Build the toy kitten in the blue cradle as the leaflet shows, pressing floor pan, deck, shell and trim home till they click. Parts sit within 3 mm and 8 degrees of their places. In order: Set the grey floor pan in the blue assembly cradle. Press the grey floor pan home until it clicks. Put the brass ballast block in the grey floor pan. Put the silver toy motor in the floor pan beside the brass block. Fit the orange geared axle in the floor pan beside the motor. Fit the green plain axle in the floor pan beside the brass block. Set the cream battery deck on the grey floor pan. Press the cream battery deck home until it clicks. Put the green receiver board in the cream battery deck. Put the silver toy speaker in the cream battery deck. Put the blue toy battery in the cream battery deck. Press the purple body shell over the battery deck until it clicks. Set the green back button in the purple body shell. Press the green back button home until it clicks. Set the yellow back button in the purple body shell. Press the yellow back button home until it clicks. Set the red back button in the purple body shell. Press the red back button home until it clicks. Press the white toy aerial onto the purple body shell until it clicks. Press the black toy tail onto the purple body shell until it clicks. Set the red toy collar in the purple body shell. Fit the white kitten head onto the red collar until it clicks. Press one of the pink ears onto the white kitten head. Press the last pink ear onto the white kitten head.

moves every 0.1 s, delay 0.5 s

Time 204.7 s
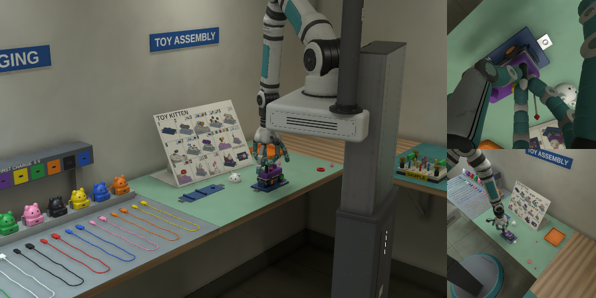C518 R542680758500600500425500566012t500487645i589471645m509512645r492510646l410471645e550518739

Rr500501500l492498494
Ri504498496
Rt500499500i502499498r499501500
Rt500489504m506509503r493509504
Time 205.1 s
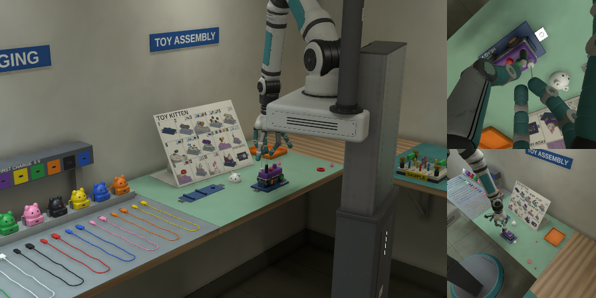C518 R542668758500600500425500566015t500485646i602467638m510513646r491512646l398466638e553508732

Rt500465508m520528507r479528507
Rt500444505m534547504r466547504
Rt500440497m536550497r464550497l500500499
Rt500458493m526536493r474536493
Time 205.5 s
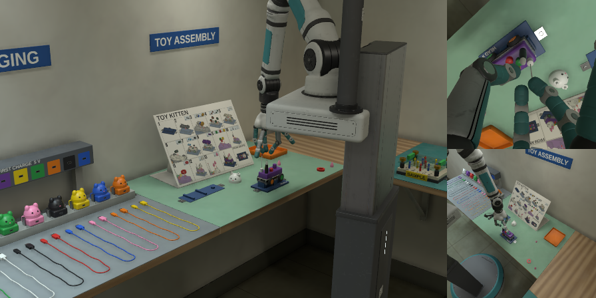C518 R542668758500600500425500566016t500485646i611464630m510513647r491513646l388464630e553507731

hold
Rt500493497
Rl500500501
R501498500t500502499m500500499r500500499l499500500
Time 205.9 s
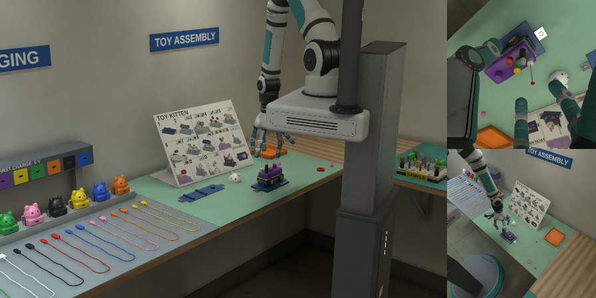C518 R542668758500600500425500566099t500441654i613463629m533546654r467546654l388464630e553507731

R503494502500501500500t500506500m497496500r503496500
R506490506500502500500t500509500m495494500r505494500
R515491516500503500500t500510500m494492500r506492500
R524495527500505500500t500509500m494492500r506492500
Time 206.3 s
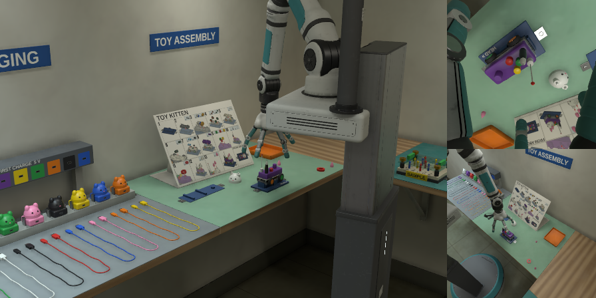C518 R542668758500600500425500566158t500410647i613463629m552572647r448572647l388464629e553507731

R534500534500505500500t500507500m494491500r506492500
R540504536500503500500t500505500m494492500r506491500
R544505535t500505500m494492500r506491500
R546504534t500506500m494492500r506491500
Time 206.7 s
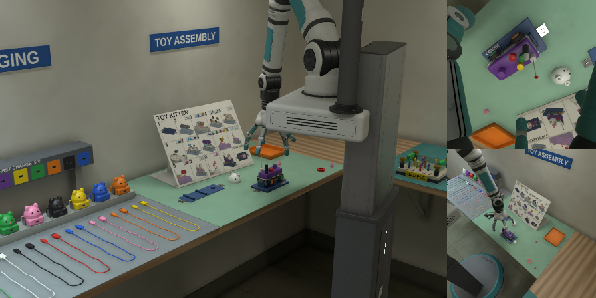C518 R544665760500600500426500568149t500418647i613463629m549567647r451567647l388464630e555506730

R546504533t500507500m494491500r506491500
R545506533501499500500t500508500m494491500r507491500
R542513532501498500500t500508500m494491500r507491500
R539521532500498499500t500508500m493491500r507491500
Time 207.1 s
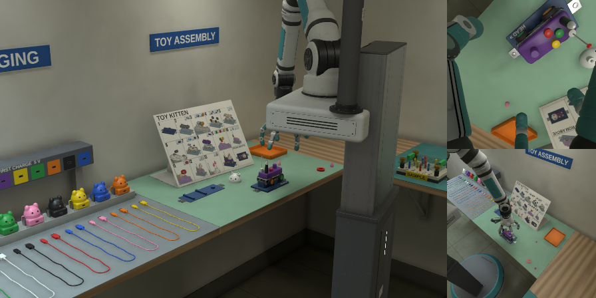C518 R559666775500600499430500572126t500427647i613463629m541557647r459557647l389464631e565508736

R536528532500498499500t500508499m493491499r507491499
R533532531501498500500t500508499m493491496r507490495
R530536528501498500500t500508500m493490493r507490492
R527539524t500509500m495493493r504494494
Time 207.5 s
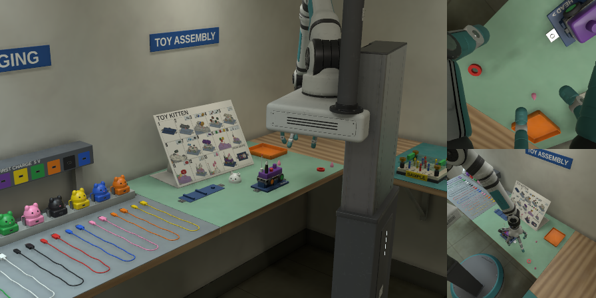C518 R579669789499600500429500571104t500436647i613463629m534547647r466546647l388464631e578514742

R521539519t500510499m497495494r503496494
R515536514t500511494m497496494r502497494
R508527508t500511491r502498496
R503517502t500506494r501499498
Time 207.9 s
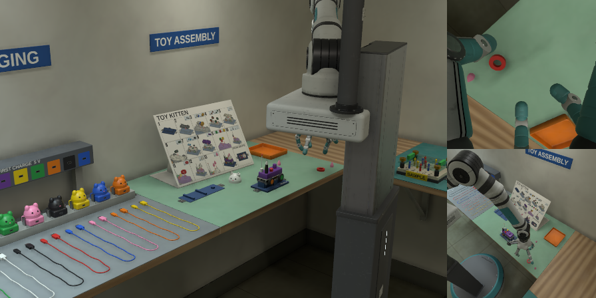C518 R595682803499600499427500569078t500446646i613463629m526536645r475535644l388464631e588529751

R500507500t500505494
Rt500503499m499499499r501498499l499499499
Rt500503500i497501503m498497498r502497498l501500500
Rt500500499i501500500m500501500r500500499l499499498
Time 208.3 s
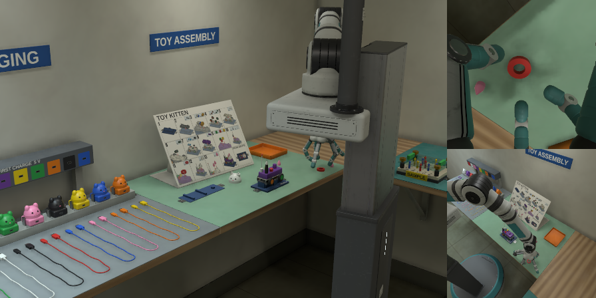C518 R604698811499600499427500568058t500459643i612463629m521528636r479528636l388464631e594548756

Rm501501501r499501501
Rt500500498
R499499499l499500499
hold
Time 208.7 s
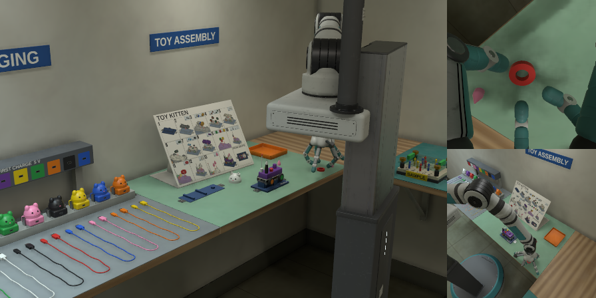C518 R604701811500600500427500568052t500465637i612463629m519527635r480527635l388464630e594553757

Rl500500501
hold
Rl500500501
hold
R500502499t500504497m498498497r502497497
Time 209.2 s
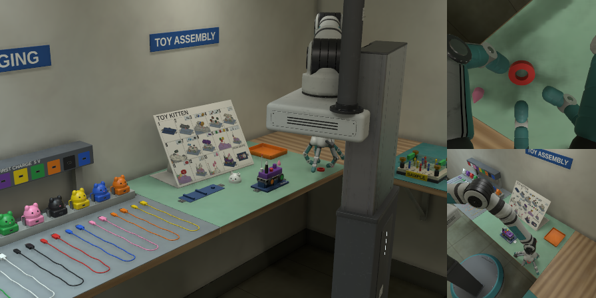C518 R604701811500600500427500568052t500466635i612464630m520527635r480527635l388463629e594553757

R500508498t500505497m497496497r503496497
R500512498
R500513498500500499500m498497500r503497500
R500510498t500501500m497496500r503496500
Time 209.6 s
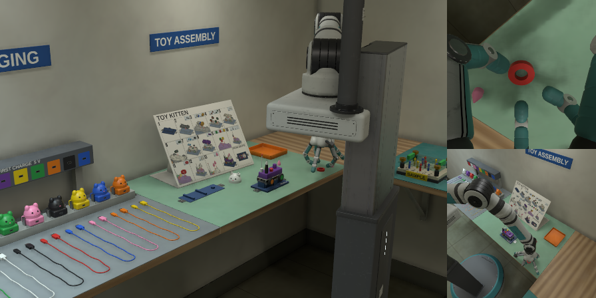C518 R604701811500600500427500568052t500466635i612464630m520527635r480527635l387463629e594553757

R500505499m497496500r503496500
Rt500501500m497496500r503496500
Rt500503500m497496500r503496500
Rt500505500m497496500r503496500
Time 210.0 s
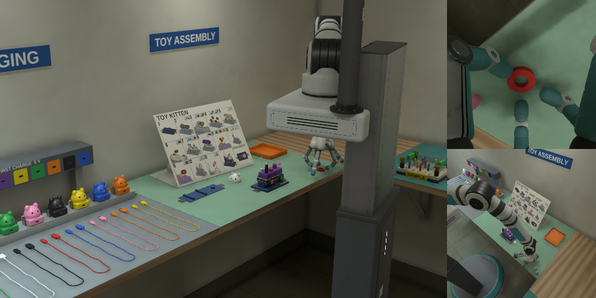C518 R604705811500600500427500568043t500471632i612464630m517524632r482524632l389464631e594555758

Rt500505500m497496500r503496500
Rt500505500m497496500r503496500
Rt500500499m499499499r501499499
Rt500501498i498500501m499499498r501498498l501500500
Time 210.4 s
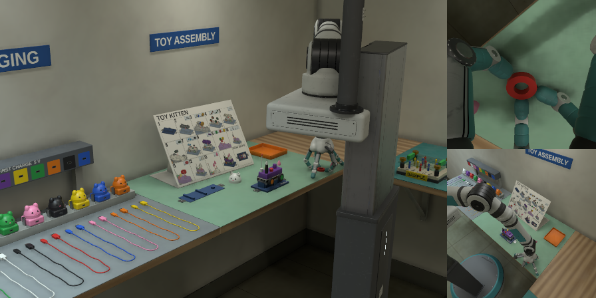C518 R604708811501600500427501568035t500472632i612464630m514520633r486520633l389464631e594558758

R500496498i497501503l502501502
R500488498i497501503r501499499l503501502
R497476495501501500500i498501501l501500501
R492464488500503500500
R484457480500504500500i499500501l503501502
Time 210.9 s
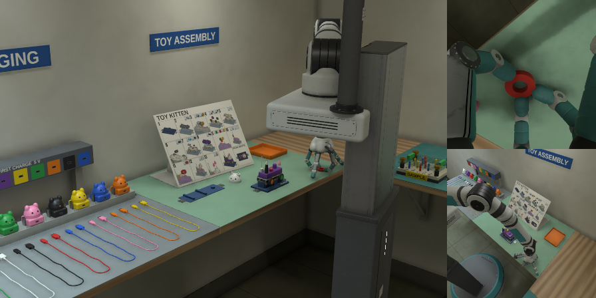C518 R604707811501600500427501568028t500476633i612464630m512517634r488517634l389464631e594558758

R474457473i496501503r501499499l501501501
R463463469
R456472467499496501500i498501501l502501501
R453483464499494501500i498501501l502500501
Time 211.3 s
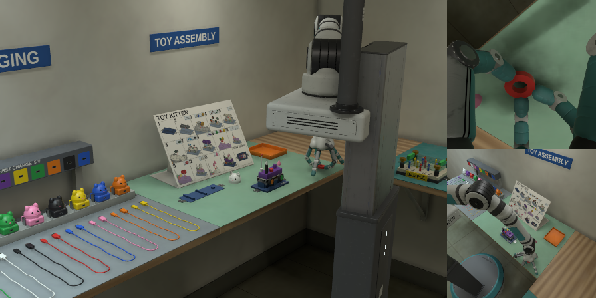C518 R603703810501600500427500569028t500475632i607465634m512517632r488517633l393465634e594553757

R454492460499494500500
R453497460500495500500l503501502
R450501463500498501500
R451501467
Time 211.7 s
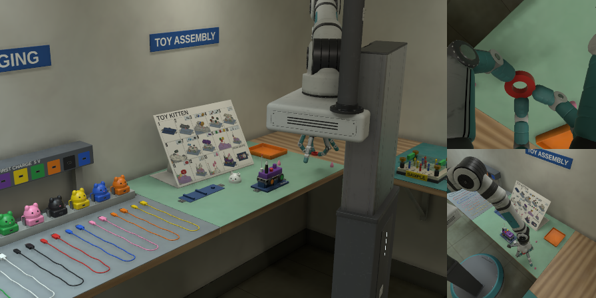C518 R592685800501600501430500571028t500475632i604466637m512517632r488517633l393466635e587532752

R454499473499498500500
R466501481500497500500
R483509490500498501500
R496511496
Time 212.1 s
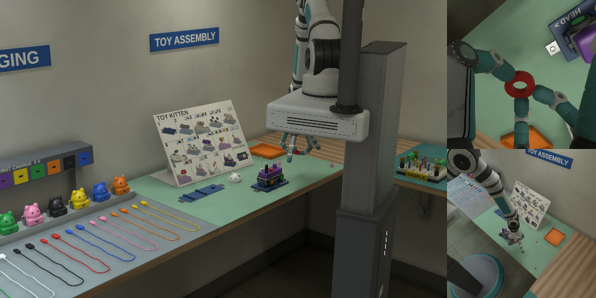C518 R572680784501600500424500565028t500475632i602467638m512517632r488517633l396466636e574523747

hold
hold
R500499500
hold
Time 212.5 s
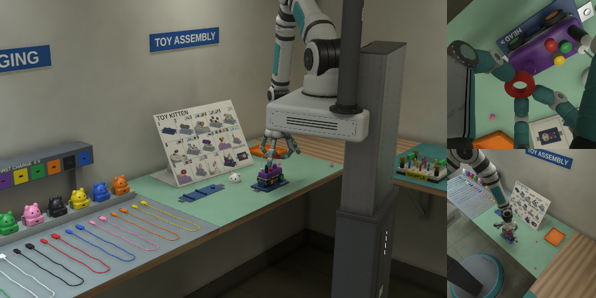C518 R552681773501600500422500563028t500475632i602467638m512517632r488517633l398467638e559521744

R500500499
R499501499
R499503500
R500505500
